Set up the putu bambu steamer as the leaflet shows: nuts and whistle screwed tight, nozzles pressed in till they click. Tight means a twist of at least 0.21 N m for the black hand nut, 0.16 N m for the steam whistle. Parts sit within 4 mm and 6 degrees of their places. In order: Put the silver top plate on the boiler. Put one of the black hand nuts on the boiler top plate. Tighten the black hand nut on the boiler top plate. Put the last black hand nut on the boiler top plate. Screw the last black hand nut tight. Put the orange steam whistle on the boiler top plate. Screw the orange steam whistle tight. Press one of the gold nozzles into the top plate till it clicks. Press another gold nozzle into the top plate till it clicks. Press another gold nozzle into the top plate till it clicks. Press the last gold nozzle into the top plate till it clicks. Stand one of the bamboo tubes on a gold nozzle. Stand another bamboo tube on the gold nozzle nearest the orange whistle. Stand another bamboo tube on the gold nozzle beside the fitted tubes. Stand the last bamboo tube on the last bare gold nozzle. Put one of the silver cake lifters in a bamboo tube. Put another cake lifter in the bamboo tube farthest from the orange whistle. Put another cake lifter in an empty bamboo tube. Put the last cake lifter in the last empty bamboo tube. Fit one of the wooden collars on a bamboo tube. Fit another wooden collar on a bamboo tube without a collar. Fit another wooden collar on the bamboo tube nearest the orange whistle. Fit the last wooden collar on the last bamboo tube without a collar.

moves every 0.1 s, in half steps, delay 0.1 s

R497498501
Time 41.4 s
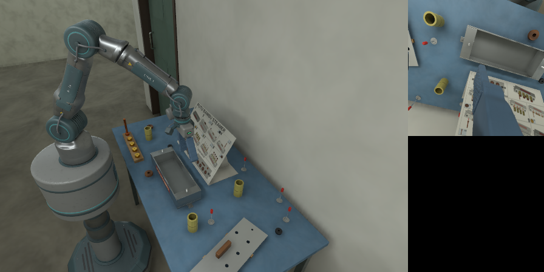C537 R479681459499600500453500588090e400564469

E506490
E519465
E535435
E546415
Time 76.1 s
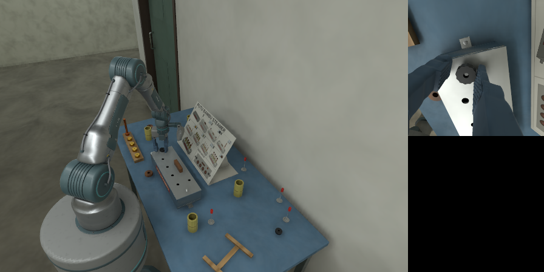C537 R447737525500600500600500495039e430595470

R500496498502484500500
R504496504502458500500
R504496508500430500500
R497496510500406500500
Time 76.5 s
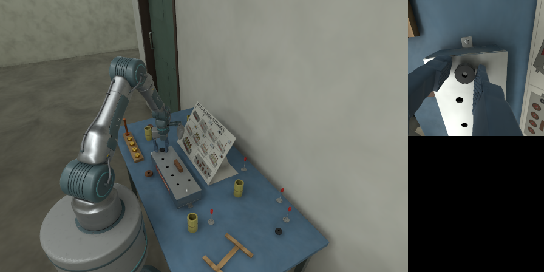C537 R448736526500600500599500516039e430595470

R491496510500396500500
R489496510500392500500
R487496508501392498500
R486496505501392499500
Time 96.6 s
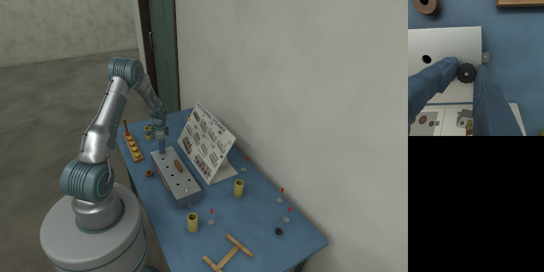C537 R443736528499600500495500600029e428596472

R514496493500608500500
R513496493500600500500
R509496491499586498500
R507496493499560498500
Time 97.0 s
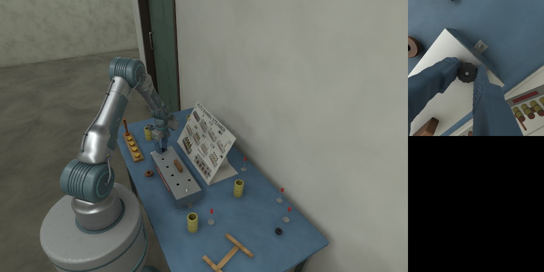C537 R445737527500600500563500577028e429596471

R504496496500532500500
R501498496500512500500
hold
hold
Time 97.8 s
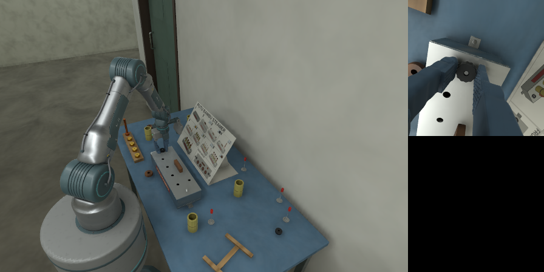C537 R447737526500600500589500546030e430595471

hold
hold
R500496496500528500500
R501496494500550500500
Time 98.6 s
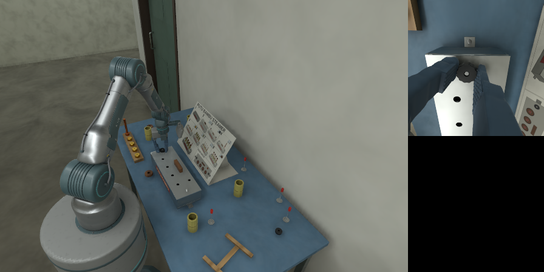C537 R447737525500600500598499520029e430595471

R501498494500526502500
R502498492500548502500
R501496492500536500500
R500496494500516500500
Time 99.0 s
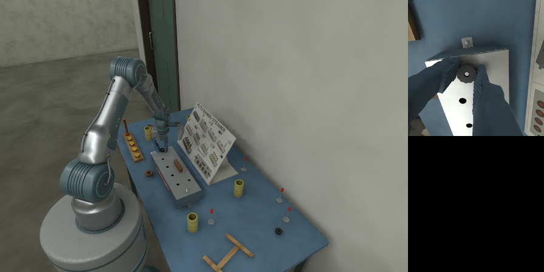C537 R447737525500600500600500501028e430595470

hold
hold
R502496496500504500511
hold
hold
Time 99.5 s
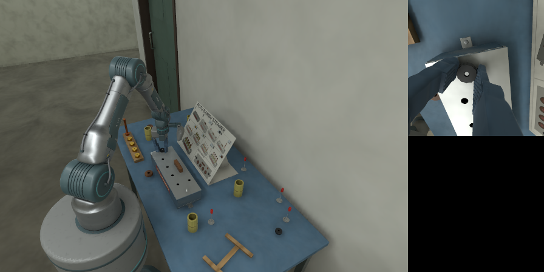C537 R447737525500600500600500498028e430595470

hold
hold
R500494498
R502486498
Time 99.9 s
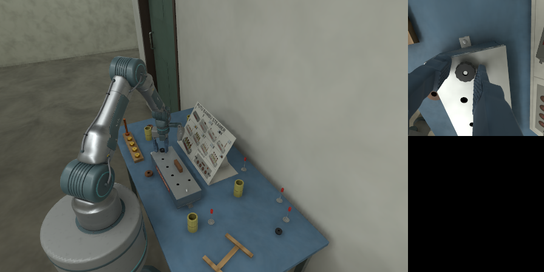C537 R447736524500600500600500496039e430594470

R504476498
R502464496
R504444488500496500500
R509430476500490500505
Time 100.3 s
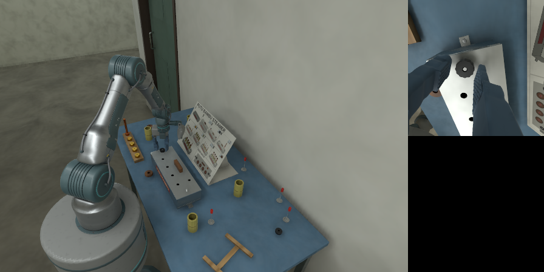C537 R448732524500600500600500496039e430592468

R523442453500482500500
R536464434500472500500
R547484418500464500500
R553494409500458500500
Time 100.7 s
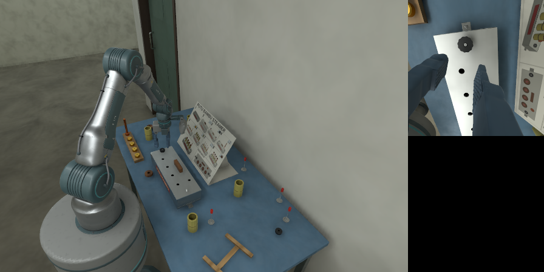C537 R453721516500600500600500510044e431582458

R557498404498456500500
R560498404498456500500
R564498408499456497500
R565498408499454497500
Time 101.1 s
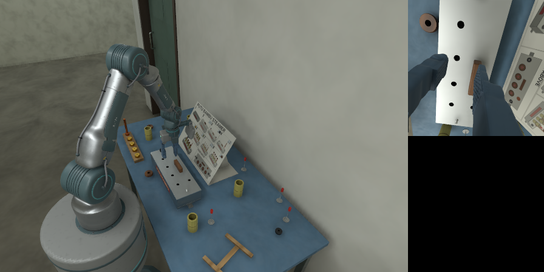C537 R465721496499600501591500540044e438577449

R567498411498454499500
R570498412498454499500
R574498413498454499500
R576496414499454499500
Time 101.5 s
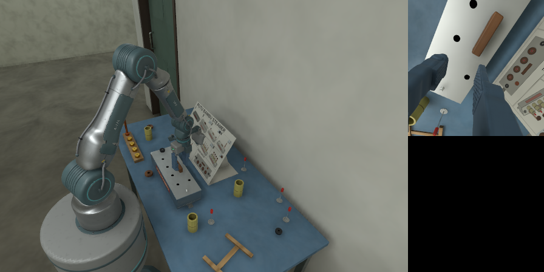C537 R479721478499600500573500569044e447575439

R576498417499454499500
R578498420499454498500
R581498422499454498500
R583498425499454498500
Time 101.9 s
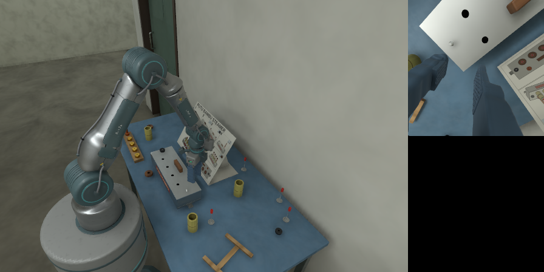C537 R496721460499600500545500589044e456575429

R585498427499454498500
R587498430499454498500
R588498433498456498500
R591498435498456498500
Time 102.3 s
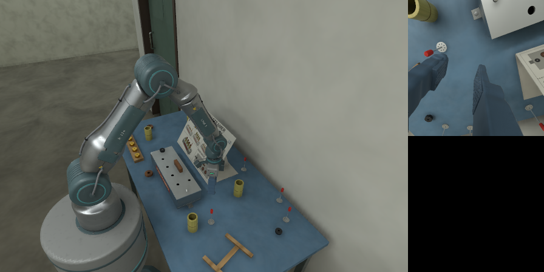C537 R514721445499600501512499599044e465577420

R592498438498454498500
R595498440498454498500
R595498442498454498500
R594498445500454498500
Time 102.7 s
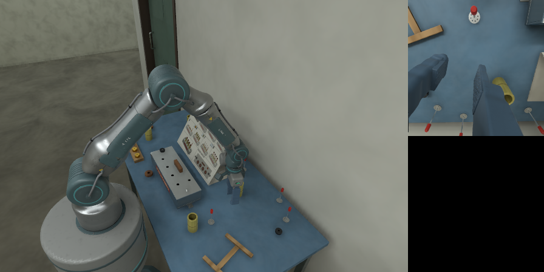C537 R534721431499600500478500598044e475583413

R596498449501456498500
R599500450499456497500
R596512453499456497500
R592526458499458497500
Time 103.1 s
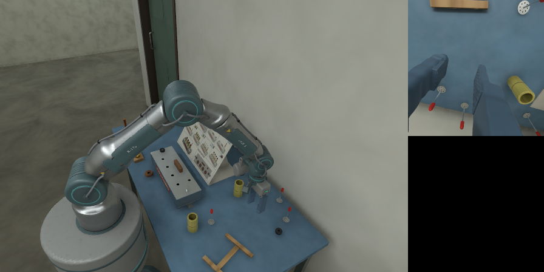C537 R555721420499600501447499585044e485593406

R588546463498462499500
R581558468498464499500
R569566476500470497500
R554562483499478496500
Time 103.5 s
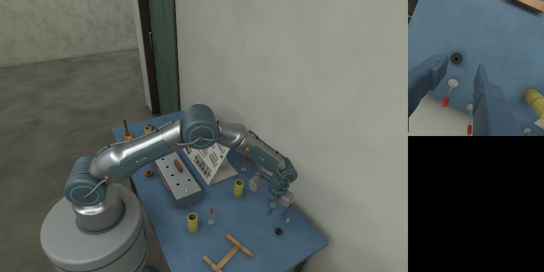C537 R574730411498600501424498565044e497611402

R531546491499486496500
R512528496
R503510501499498498500
hold
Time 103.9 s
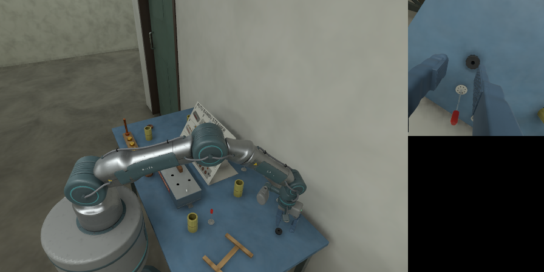C537 R582741408499600501417499556044e502624401

hold
hold
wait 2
R495498503
hold
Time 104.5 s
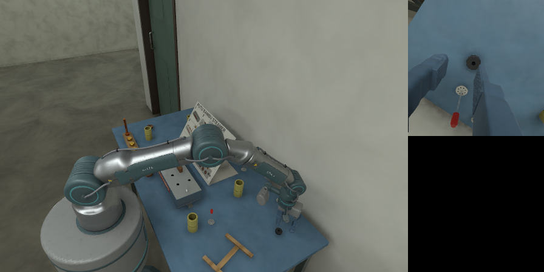C537 R583741408499600500417500556044e502625401

R495496503
hold
hold
hold
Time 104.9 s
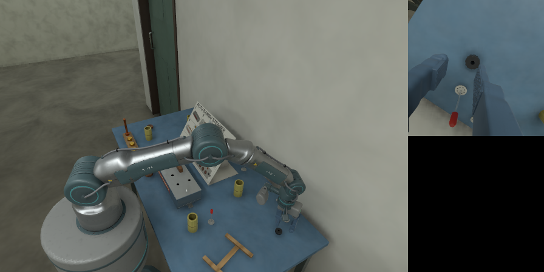C537 R582741409500600500417500556044e502624401

R495498503
R491498504
R487504506
R487512509
R488526508
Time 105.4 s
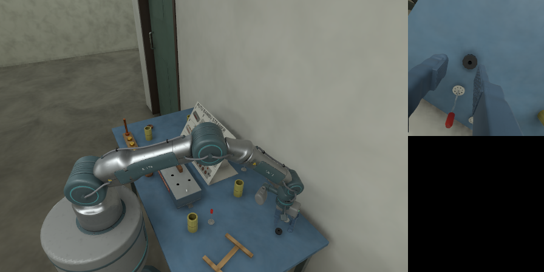C537 R581743410500600500417500556044e502624402

R493538504
R496542501
R496538501
R498526501
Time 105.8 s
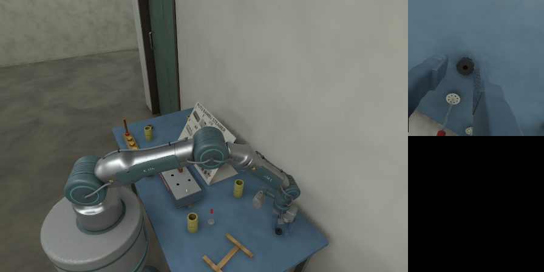C537 R580751411499600500417499556044e503628402

R498516501
R502506499
R502504496
R501502497
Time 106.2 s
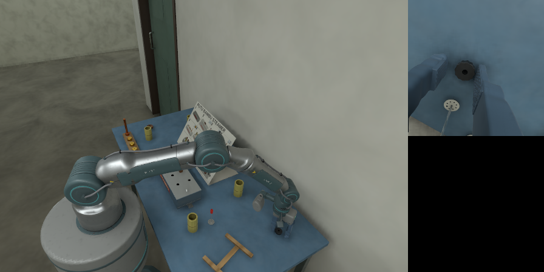C537 R580755410499600500417500556044e504632402

hold
hold
R498496501501500497460
R497496499501500497460
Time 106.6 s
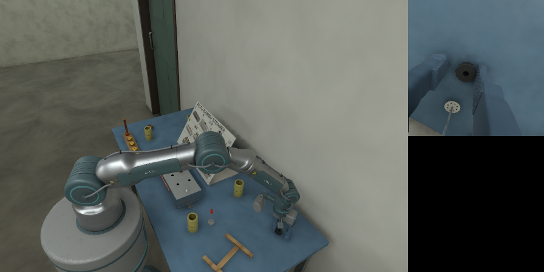C537 R581755410500600500417500556044e505633402

R497496499500500500460
R496498501500500500460
R497498502500500500490
R496498501500500500490
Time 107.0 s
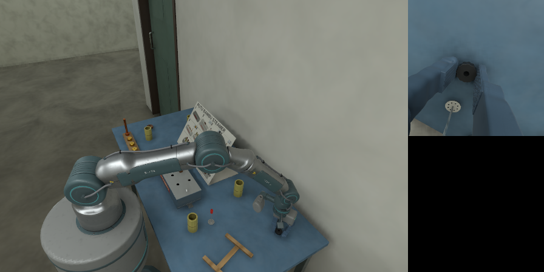C537 R581755410501600500417500556030e504632402

R497494499500500500490
R497486499
R497470502
R496454501
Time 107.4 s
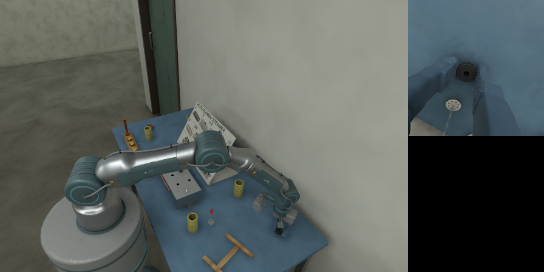C537 R581754410500600500417500556030e504632402

R497448499
R497456499
R498472501
R497486502
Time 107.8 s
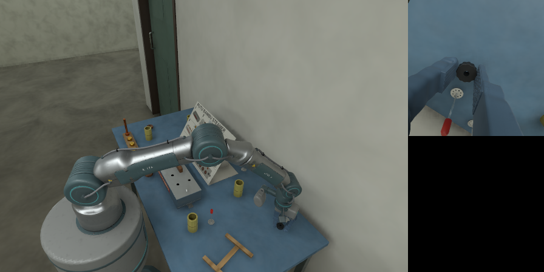C537 R581745410501600500417500556030e502625402

hold
hold
hold
R497482499
R496466501500498500500
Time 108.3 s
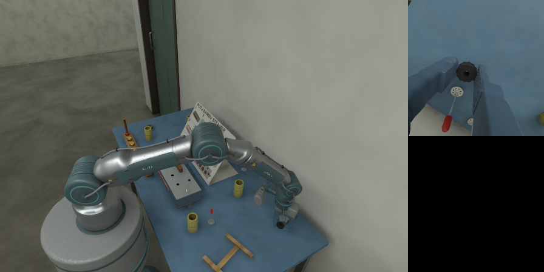C537 R581744410500600500417500556030e502624402

R485440506500490500500
R466424511498480501500
R443418519498464501500
R423432526498450501500
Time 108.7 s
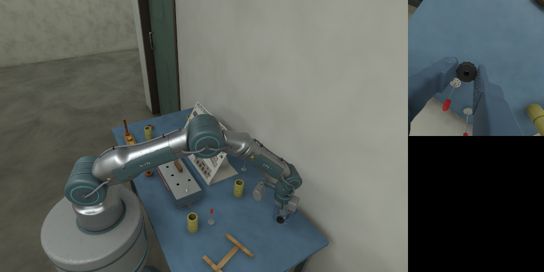C537 R578733411501600500413500549030e498614402

R409456532501438502500
R400480535501432502500
R395494535498428502500
R393496537498428502500
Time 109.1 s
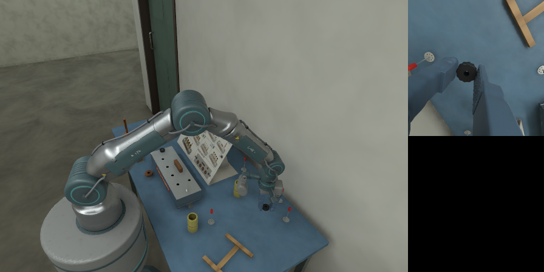C537 R560723417501600500400501508030e487596405

R394498536500428502500
R395498537500428502500
R395498536499428502500
R394498537499428502500
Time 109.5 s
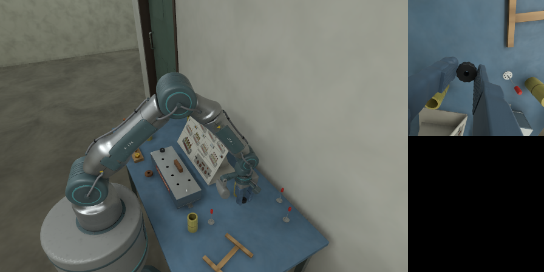C537 R537723425501600500411500455030e477585410

R394498534502428501500
R396498535501428501500
R395498536500428500500
R395498536498428501500
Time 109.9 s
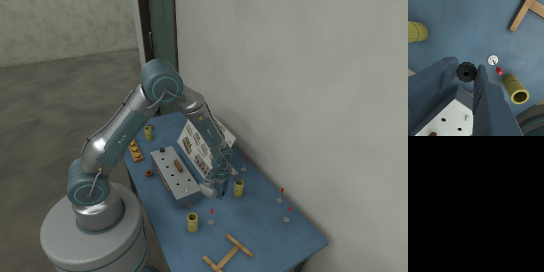C537 R515723432500600500447500415030e467577415

R395498535501430502500
R398498535501430502500
R402500532500432502500
R411504531500438502500
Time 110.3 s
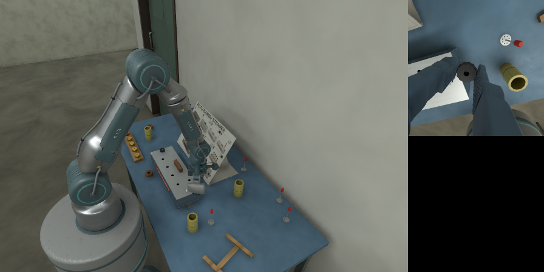C537 R493723440501600500497500400030e457572421

R429514523502452500500
R452522516502468500500
R474522509501482502500
R490514503
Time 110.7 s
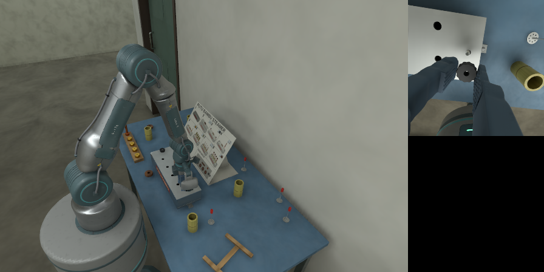C537 R478726445501600500534500406030e452572427

R496506499500500500500
hold
hold
hold
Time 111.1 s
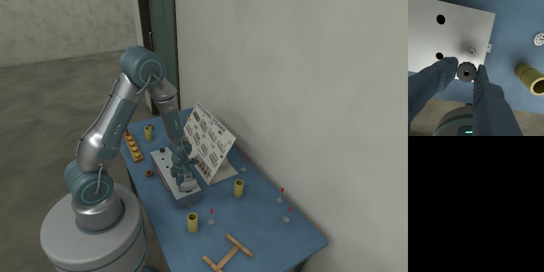C537 R476729446500600500537500407030e454573428

hold
hold
R501498498
R501500496
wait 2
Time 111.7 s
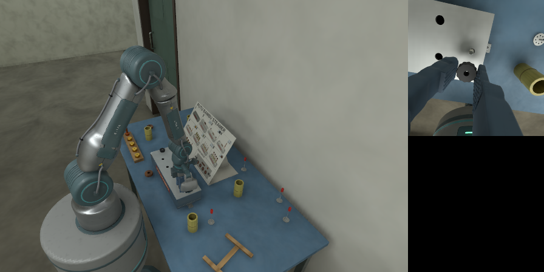C537 R477729446500600500536500407030e454573428

hold
R504500501
R509504504
R519510507
R524514509
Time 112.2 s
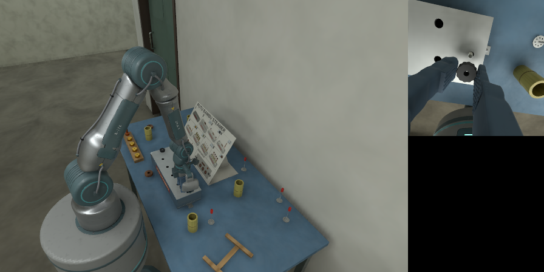C537 R478730446500600500536500407030e455574429

R521512508
R511508504
R502506501
R496508499
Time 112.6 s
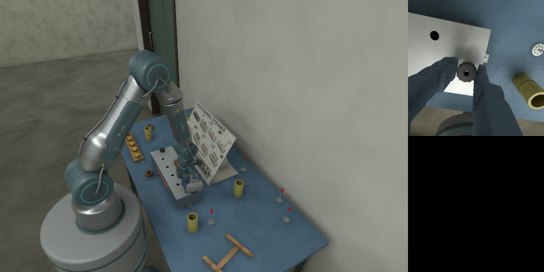C537 R482733448500600500536500407030e458577430

R496508499
R499506497
R501502498
hold
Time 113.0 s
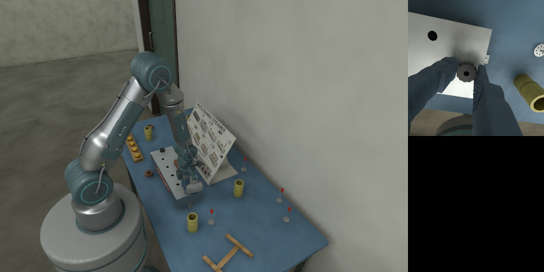C537 R482734448500600500536500407030e460578431

hold
hold
R498502499
R498506499
R498506499
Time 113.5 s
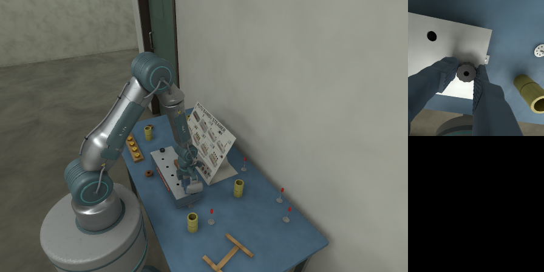C537 R482735448500600500536500407030e460579432

R499504497500504500500
R495504496500528500500
R491504496500558500500
R488504499500584500500
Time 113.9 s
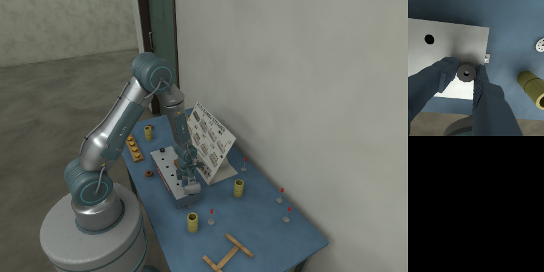C537 R482735448500600500523500403030e460579432

R486504500500600500500
R486504502500606500500
R487504505500608502500
R488504507503610501500
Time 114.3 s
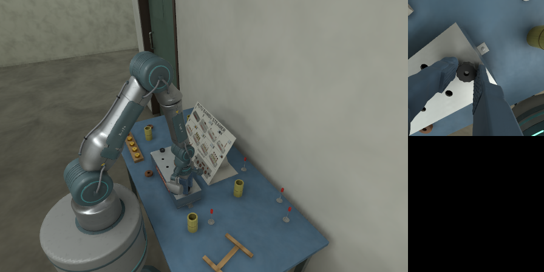C537 R479735449501600499452500412030e459579433

R491504508503610501500
R493504510501608501500
R495504511502608501500
R498504510502610501500
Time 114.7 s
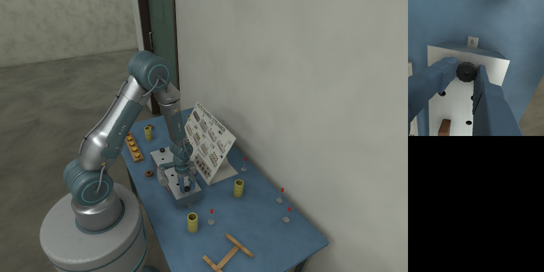C537 R478735451500600499404500473030e458579435

R500504510502610500500
R502504510502608500500
R506504509502608500500
R508504507502610499500
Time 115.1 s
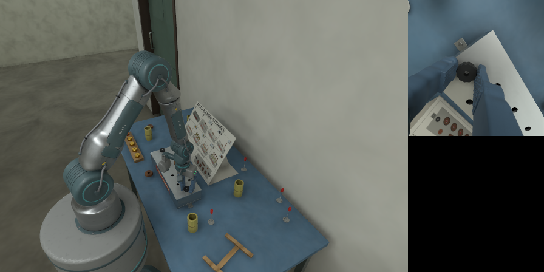C537 R478735454500600499414500551030e457579436

R511504505502610499500
R511504502503610500500
R512504500503608499500
R512504496501608498500
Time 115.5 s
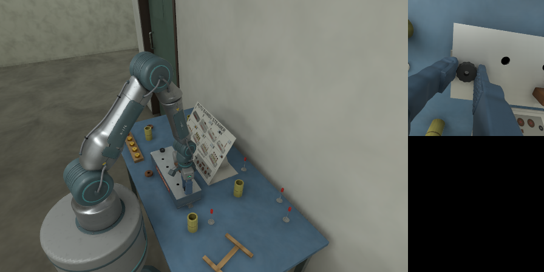C537 R481735455499600500477500597030e458580436

R511504493500608498500
R511504491502610498500
R509504489499610498500
R507504487499608498500
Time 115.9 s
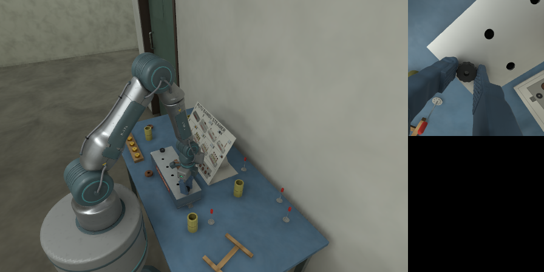C537 R483736455499600500554500584030e460580435

R506504485500608500500
R503504484500610500500
R500504484498610499500
R497504482498608499500
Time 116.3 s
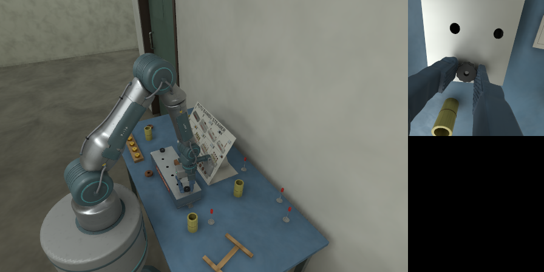C537 R485736452499600501598500519030e461580434

R495504484498606500500
R495504487498594500500
R493504490500574500500
R495504494500542500500
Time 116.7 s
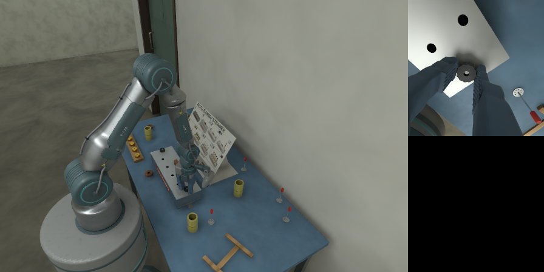C537 R484736450500600501586500450030e461580432

R497504495498516501500
R498504497
hold
R498504497500500500510
hold
